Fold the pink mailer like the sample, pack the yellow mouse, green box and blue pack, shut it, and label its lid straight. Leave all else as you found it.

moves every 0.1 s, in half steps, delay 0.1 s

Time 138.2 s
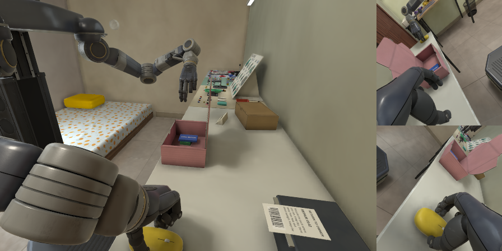C523 R482573309517599498523498597049t515512624i524575626m507578625r490540566l479539559e396521297 L493551461499600498513502599054t515488625i524418626m507419626r490460566l479461559e440534520

R499448502i500495500
R498482501500502500500i500495500e501486498
R498498501i500494500
Ri500494500
Ri500494500
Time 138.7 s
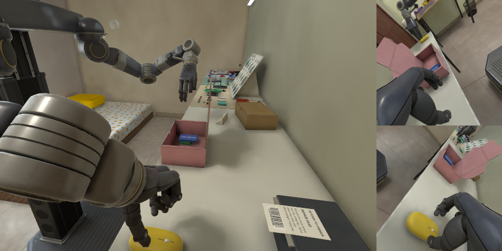C523 R482567309517599498524498597045t515512624i524567626m507578625r490540566l479539559e395517296 L493551461499600498513502599054t515488625i524418626m507419626r490460566l479461559e440534520

Ri500494500
Ri500494500
Ri500494500
Ri500494500
Ri500494500
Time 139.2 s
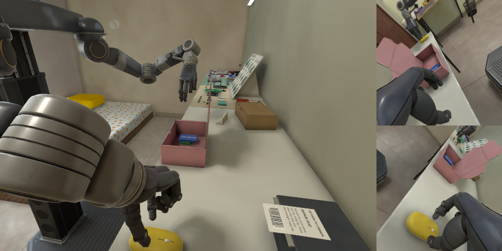C523 R482567309517599498524498597040t515512624i524558626m507578625r490540566l479539559e395517296 L493551461499600498513502599054t515488625i524418626m507419626r490460566l479461559e440534520

Ri500494500
Rt500504500i499498499m500499500
R498500501t500509499i499498498m500496499
R498510501500498500500t500505500i500507501m499500500
R498522501500496500500t500494500i501521502m500508500
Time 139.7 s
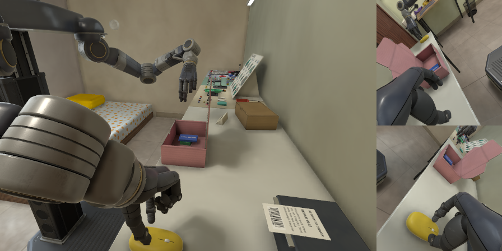C523 R481568309517599498523498597031t515518624i523554625m506575625r490540566l479539559e395518296 L493551461500600498513502599054t515488625i524418626m507419626r490460566l479461559e440534520

R498526501t500485501i501531502m500515501
R498524501t500486500i500530499m500513500
R498520501
R498516501
R498514501
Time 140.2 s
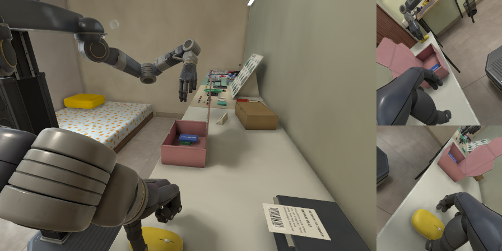C523 R481574309517599498522498598072t515503624i524590626m506591625r490540566l479539559e396521297 L493551461500600498513502599054t515488625i524418626m507419626r490460566l479461559e440534520

R496514501
R496514501
R498514501t500505500i500497500m500497500
R500514500t500506500i500495500m500495500
R498514501t500506500i500495500m500495500
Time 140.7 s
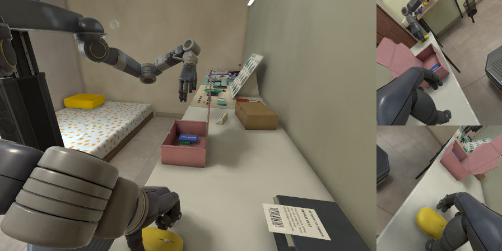C523 R481578309517599498522498598067t515506624i524588625m506588625r490540566l479539559e396523298 L493551461500600498513502599054t515488625i524418626m507419626r490460566l479461559e440534520

R499510502t500506500i500495500m500495500
Rt500505500i500495500m500495500e504494499
R498500501t500505500i500495500m500495500
Rt500504500i500495500m500495500
Rt500504500i500495500m500495500
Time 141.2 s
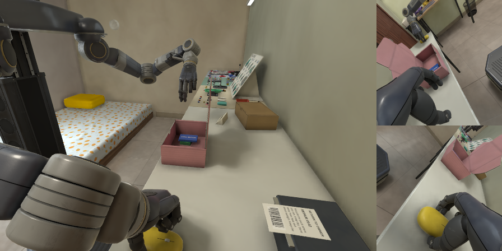C523 R481579309517599498522498598054t515513624i524582625m506581625r490540566l479539559e396523298 L493551461499600498513502599054t515488625i524418626m507419626r490460566l479461559e440534520

Rt500504500i500495500m500495500
Rt500504500i500495500m500495500
Rt500499500i500495500m501500500
R498488499i500495500m500501500
R498472499t500501500i500499500m500499500
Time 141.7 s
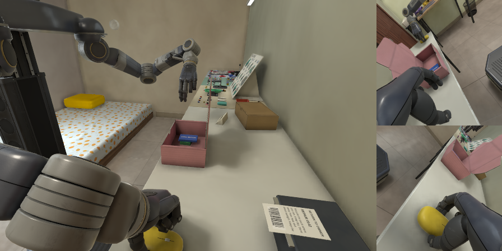C523 R481579309517599498522498598050t515513624i524578625m506578626r490540566l479539559e396523298 L493551461499600498513502599054t515488625i524418626m507419626r490460566l479461559e440534520

R498444501t501510499i499499500m500495499r500500499l500500499
R499426502t501517498i499496499m500492498r500500497l501500497
R499444502500498500500t501520497i499491499m500491498
Rr500500497l501501497
Rt501518497i499489499m500490498r500500497l501501497
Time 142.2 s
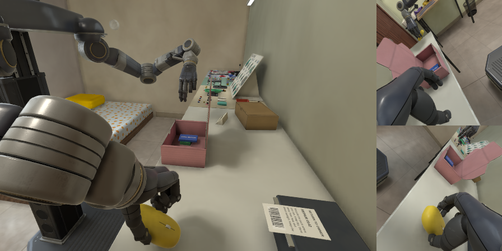C523 R481566309517599498521498598045t515517624i524578626m506576625r490540563l479539556e396518297 L493551461500600498513502599054t515488625i524418626m507419626r490460566l479461559e440534520

R498500501i499489498
R497494505r500500497l500500498
R497468526t501519496r500500497l500500498e499482496
R498438551e494470493
R496436574500504500500e494474493
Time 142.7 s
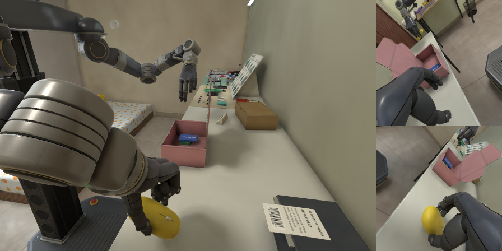C523 R482562312517599498521498598045t515516624i524577625m507575625r491540559l479540553e396516296 L493551461499600498513502599054t515488625i524418626m507419626r490460566l479461559e440534520

R495452591500506500500r500501498l500501499e493484496
R497470599500508500500e498492499
R500482600500508500500e509492502
R504492601500508500500r499501499l500501499e520492505
R510496601500510500500e529494508
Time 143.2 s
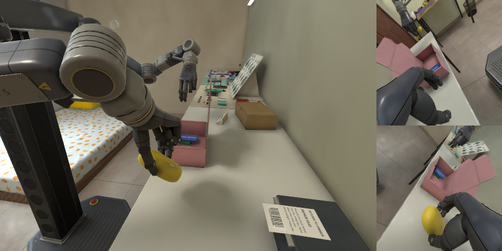C523 R482553340516599496528499596045t515516624i524577625m507575625r490541557l479541552e396511295 L493551461499600498513502599054t515488625i524418626m507419626r490460566l479461559e440534520

R517498601502510499500e541492513
R521498602502508499500t502519497r500502499e549488517
R522500600500508500500e556484521
R522502600499510498500e560482527
R524508597501508498500e561488532
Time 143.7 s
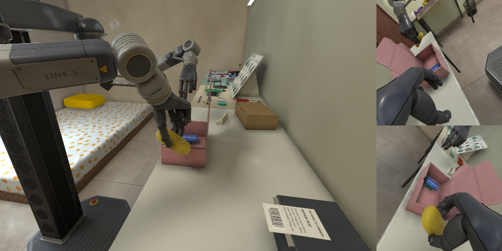C523 R488553367516599495537499593045t515516624i524577625m507575625r490543556l478542551e410507301 L493551461499600498513502599054t515488625i524418626m507419626r490460566l479461559e440534520

R525516595502506499500
R526536584500504500500
R527554571
R519570544e534530532
R507576519e513534517
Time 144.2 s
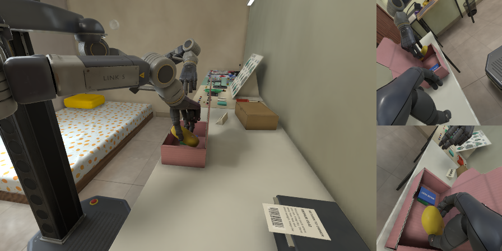C523 R495565388516599494539499592045t515516624i524577625m507575625r490543556l478542551e425510311 L493551461499600498513502599054t515488625i524418626m507419626r490460566l479461559e440534520

R501564504
R498546499
R498532499
R497528497t501516497i499492499m499493498
R499520496500502500500t500506500i500497500m500497500
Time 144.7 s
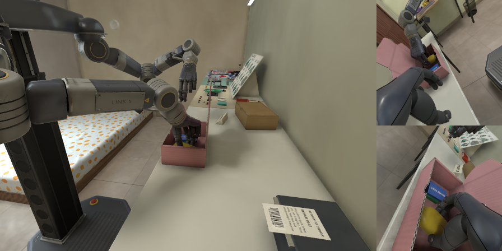C523 R496577389517598495539498592045t515515624i524577625m506575625r490543556l478542551e425517313 L493551461500600498513502599054t515488625i524418626m507419626r490460566l479461559e440534520

R499508496t500499500i500501500m500501501
R499502496t500499500i500503500m500502501
Rt500498500i500504500m500503500
Rt500497500i500504500m500504500
Rt500493500i500506500m500510500r500499502l501498502
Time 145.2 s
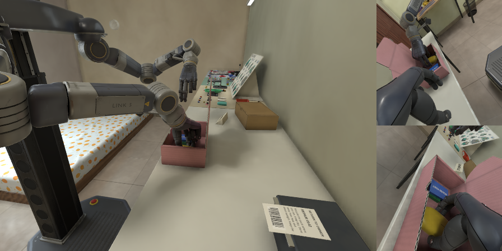C523 R496578389516599495540498592052t515512624i524581625m506579625r490543556l478542551e425517313 L493551461499600498513502599054t515488625i524418626m507419626r490460566l479461559e440534520

Rt500495500m500508500r500498506l500498505
Rt500497500m500505500r500499505l500499504
Rr500499503l500499503
Rr500498504l500500502
Lt500501500
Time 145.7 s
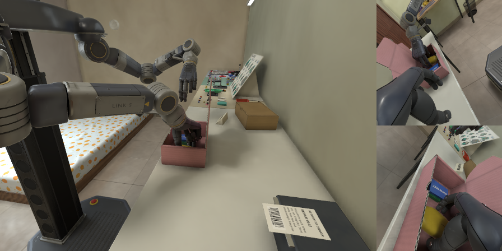C523 R496578389516599495540498592063t515507624i524585625m506586625r490540562l478539556e425517313 L493551461499600498513502599054t515488625i524418626m507419626r490460566l479461559e440534520

Rl501500502 Lt500505501i499494501m500496500r500500503l500500501
Rr500500502 Lt500514501i499485501m499488501r499501521l501502513
Rl500500502 Lt500520499i498482499m498481500r497478548l499492536
Rr500501501l500500502 Lt500519497i498486498m498480499r495444551l495461547
Rr500501501 Li498490498m498486499r498440532l491435529
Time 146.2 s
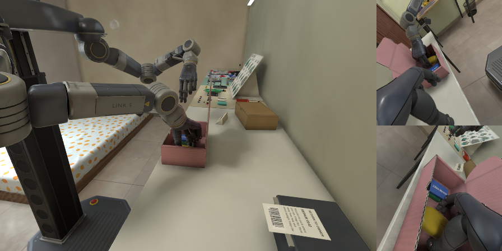C523 R496578389516599495540498592063t515507624i524585625m506586625r490540565l478539559e425517313 L493551461499600498513502599092t515507624i522400626m505401626r488440614l478453597e440534520

Lr500459508l494445506
Lr501480499l498471493
Li500499500r501490499l500490496
Lr500494499
R498494499 L502498499499498502500t500488502i500510502m500506500r500505499l500502501
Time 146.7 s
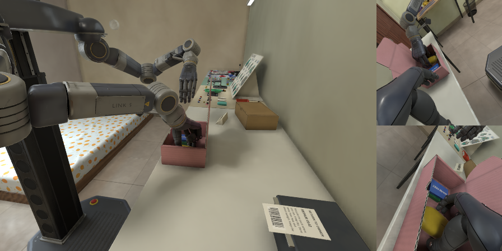C523 R496578389516599495540498592063t515507624i524585625m506586625r490540566l479539560e425517313 L493551461499600498513502599096t515512623i521394624m504394626r488394622l472396602e440534520

R498482499 L509498495491490511500t500482502i500512502m500512500r500511500l501510505
R498472501 L515496494485480519500t500484501i500511500m500511500r500512500l500510505
R496468501e504480499 L517498493482476524500t500488500m500511500r500512500l500511504
R494466502e501476496 L517498493482478524500t500489500i500501498m500511500r500511500l500511502
R494458500e501474496 L517496495482478524500t500486500i500506499m500512500r500512500l500511501
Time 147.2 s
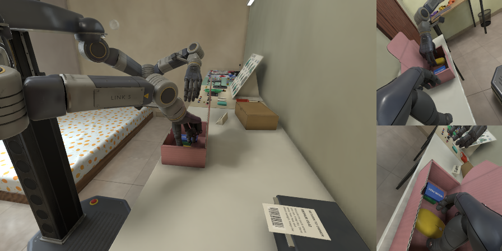C523 R496572389516599495540498592063t515507624i524585625m506586625r490540566l479539560e425514312 L496551460485598486498514599069t515493624i521409626m504408626r487409622l472411609e441535518

R494450500t500497500i500504500m500503500 L517496495482476524500t500487500i500511500m500512500r500512500l500511500
R495446504502504499500 L515498494482476524500t500490500i500510500m500512500r500512500l500511500
R493450506504508499500 L515500494482476524500t500491500i500511500m500512500r500512500l500511500
R494454508506512498500 L515498494482478524500t500498500i500512500m500512500r500510500l500504500
R494458508506514498500e499474498 L517498493484478523500t500497500i500512500m500506500r500505500l500504500
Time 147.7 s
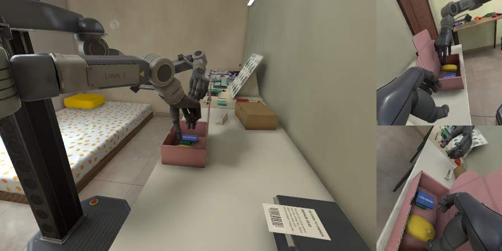C523 R494559390517599496544497590069t515505624i524589625m506589625r490540566l479539560e424507310 L501550457469588465472527592036t515476625i521423626m504428626r488428622l472429609e442538515

R496462509508516498500e496472495 L517498493484476523500t500497500i500506500m500504500r500503500
R497468511508518498500 L515500494482476524500t500499499
R495470512508516498500 L513500494481476522500t501493498i500504499m500503499
R495468512508516498500 L513500494481478522500t500499500i500502500m500501500
R495468512508516498500 L515498494482478524500
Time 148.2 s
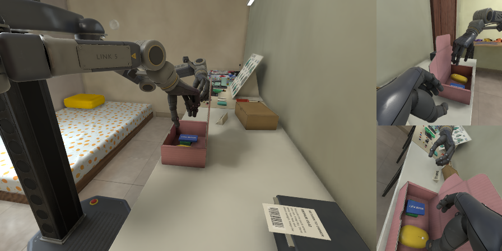C523 R494549393518598500558489581069t515505624i524589625m506589625r490540566l479539560e423500309 L505550455460571441444532576022t515471623i521434625m504434625r488433622l472431609e440544513

R495468512508516498500 L514500492482476524500e488514495
R495468512506516498500 L512500492484476523500
R495468512506516498500 L513500494484478523500
R496468514508516498500 L513500494482478524500
R496468514508516498500 L512500492482476524500
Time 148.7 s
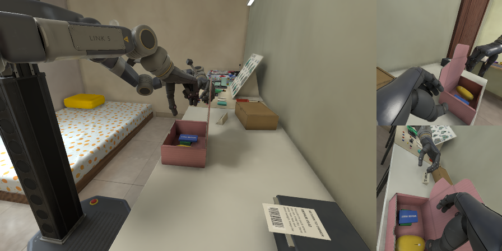C523 R493540397520598504569483570069t515505624i524589625m506589625r490540566l479539560e423494310 L510549452461550423423528557024t515473624i521433626m504434626r488433622l472431609e436549511

R497468511508516498500 L512500492482476524500
R495468512508516498500e502476506 L512500492481476522500
R496468514507518496500 L512498490481476522500
R498468513505518496500 L512498490482476524500
R498468513506516498500 L511500488482478524500
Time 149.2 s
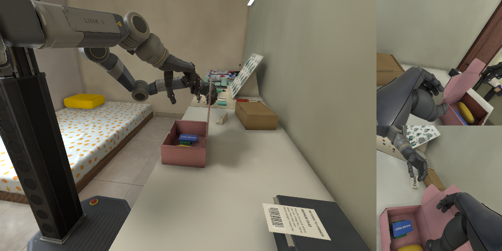C523 R493533400524597506578477558069t515505624i524589625m506589625r490540566l479539560e424489311 L514548450470530409408518536024t515473624i521433626m504434626r488433622l472431609e431555508

R498468513508516498500 L512500484482478524500
R496468514508516498500 L514500475484476523500
R496468514508516498500 L512500461485478521500
R496468516508516498500 L508500435489486513500e494512481
R498468515508516498500 L502500414t500495500i500506500m500506500r500505500l500506500e507506481
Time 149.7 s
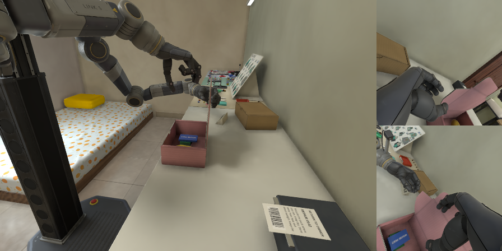C523 R493523405527596510586472542069t515505624i524589625m506589625r490540566l479539560e427484315 L518548440486509401401500514024t515473624i521433626m504434626r488433622l472431609e424563503

R498468513506516498500 L495498412499498502500
R499472511506514498500 L491498417t500495500i500507500m500506500r500506500l500506500
R498482507504508499500 L488498422t500495500i500507500m500506500r500506500l500506500
Re501492504 L489498434t500496500i500507500m500506500r500506500l500506500
L491498463t500495500i500507499m500506499r500506500l501506500
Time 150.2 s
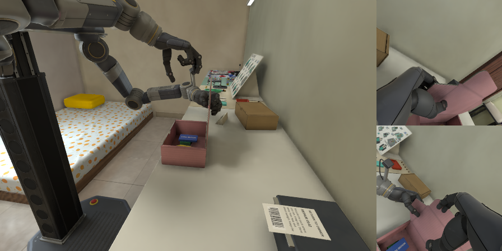C523 R493518407529595511590469532069t515505624i524589625m506589625r490540566l479539560e428481318 L517548418486508401401499514007t515465625i521443626m504443626r487442622l472441610e426564497

Lt500495500i500506499m500506499r500506500l501506500
Lt500495500r500506500
Lt500498499i500502499m500500499r500506500l500505500
Lt501486494i500507497m500503498r500505499l500504500
Lt503475488i499512494m501506496r501505498
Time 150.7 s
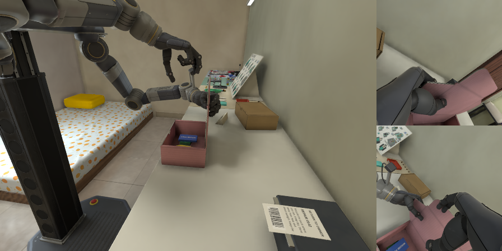C523 R493518407529595511590470532069t515505624i524589625m506589625r490540566l479539560e428480318 L516548417486509401401499514000t515463625i521448625m504447625r487449623l472448610e426564497

Lt504469485i499515493m501508496r501506497
Lm501507497l501502499
Lt503472486r501505498
Lt502471486r501504498
Ri500501500 Lm500505497
Rt500497500i499504500m500502500r500499502 Li494515493
Rt500492500i498507500m499507500r499499518l501497508
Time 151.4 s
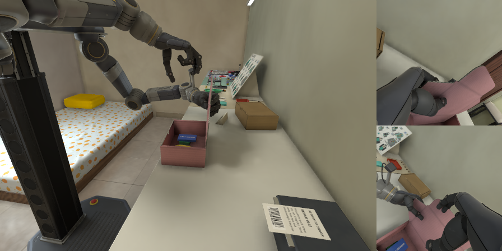C523 R493518407528595511590470532070t515504624i524589625m506589625r490540566l479539560e428480318 L516548417486509401401499514000t517461624i525449625m505449624r488450622l473451609e426564497

Rt500487500i498512500m498512501r498517545l500503531
Rt500487499i498512499m498514500r497549552l496531547
Rt500491499m499511500r498565534l492562535
Ri499503499r499545511l493560511
Rr500520499l497532496
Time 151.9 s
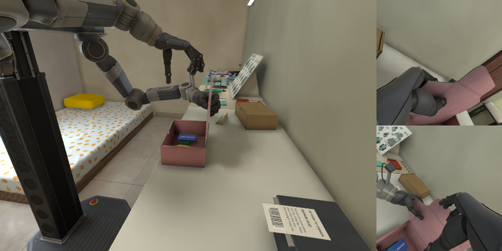C523 R493518407528595511590470532096t515489623i521604625m504606626r487592623l473582610e428480318 L516548417486509401401499514000t516461624i524449625m505449624r488450622l473451609e426564497

Rr500509499l500511495
Ri500501500l500505497 Li495516492l501501500
Rl501503498
hold
hold
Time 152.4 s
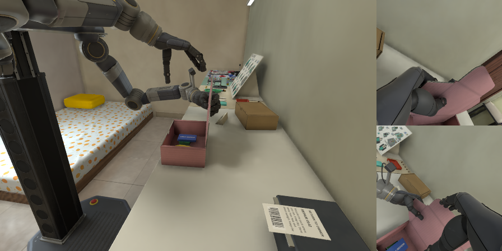C523 R493518407528595511590470532096t515488623i521605625m504607626r487607622l472603603e428480318 L517548417486509401401500514000t516461624i522449625m504449624r487450622l473451609e426564497

Rl500500501
R502498499499502498500t500511502i500495501m500495500r500495500l500498502
R522492496499504498500t500516502i500488501m500488500r500488500l500493504
R544488494501506498500t500514501
R552486493501508496500t500505500i500493499m500489500r500490499l500491504
R552488493501508496500t500502500i500500499m499496500r500496500l500496502e514498519
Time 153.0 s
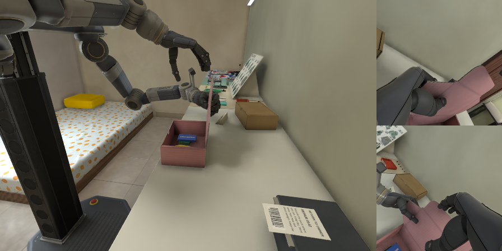C523 R501516406531595510590468528075t515503625i521592626m505594626r487594622l472595607e431481321 L517548417486509401401499514000t516461624i522449625m504449624r487450622l473451609e426564497

R546498495501506496500t500501500i500497500m499496500r500496500l500497501 L498498499
R536510496501506496500t500505500i501500500m500501500l500499500
R520526496t500510500i500497500m500499499
R504536499t500502500i500499500
R496540499t500506500i500495500m500496500
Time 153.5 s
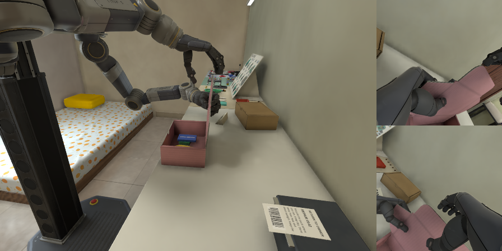C523 R510521405533594509591466525065t515510625i521590626m504591625r487590622l472591608e433484323 L517548417486509401401499514000t516461624i522449625m504449624r487450622l473451609e426565497

R492536500t500494500i500499500m500498500e503518497 Lt503471486r501505498l502501499
R484520501500502500500e499504498
R474504503499502498500i500502500e497498497
R466504504500504494500e496502495
R460508505503504489500e496508493
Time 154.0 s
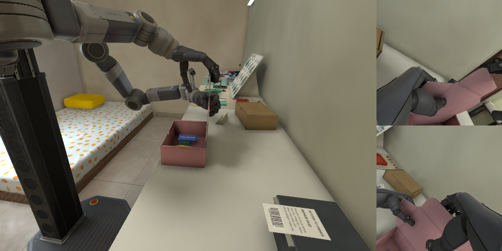C523 R506526406536593508590463523071t515504625i521591625m504589625r487590622l472591608e433486322 L516548417486509401401500514000t516462624i522450625m504449624r488450622l474450609e426565497

R458518506502504487500i500498500 L500498500500500500500
R459526508502504487500i501496500 Li498514493m500505498r501506497l501501499
R462534507503506489500
R469544507503506489500i501492501 Li499510495m500504498
R479550506503504489500i501490501 Lt506469485i503507497
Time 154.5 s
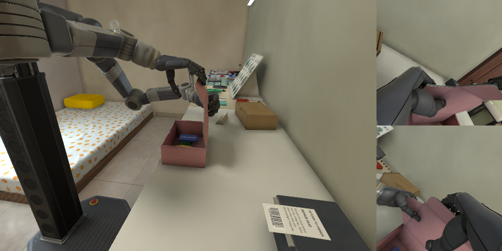C523 R497531407549587509585450516075t515504625i521596624m504592625r487590622l472591608e434494321 L516548417486509401401501514000t514463624i517451624m504449624r487449622l473448609e426565497

R487556504501504489500i501489501e510544507 Li503508497l502502499
R495554504502504491500i500489501m501497501e510540507 Li501510495
R501546502502504491500m500496501e507540509 Li499513494l501502499e500496500
R502540501501502489500m501494501e504540505
R502528501500502492500i500499501e503528503
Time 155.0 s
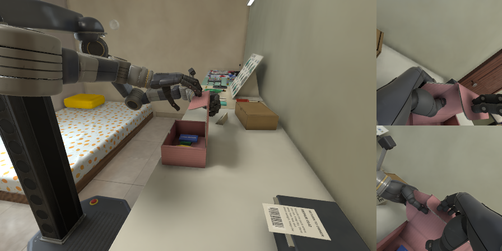C523 R496541408560579509579439512070t515504625i521583626m504595625r487590622l472591608e436505322 L516548417486508401401500514000t515461624i518449625m504448625r487449622l473448609e426564496

R496502501499498498500i500504500m501491501e499500496 Lt505471486i502512495m501506497r501508496l500501499
R489476499499496504500i500505500m500491501 Lt503479492i502509497m500504498r501505497l500501500e502496506
R491454498498494507500i500504499m500493500 Lt501494498i500503499m500501499r500501499l500500501
R493444498498494507500t500504500i500496500m500494500r500495500l500492501 Lt499501500i497499500m500499500r500499500l500499500
R485446498499496504500t500511500i500489500m500499499r500488500l500485501 Lt500502499i498498499m500497500r500497500l500497500
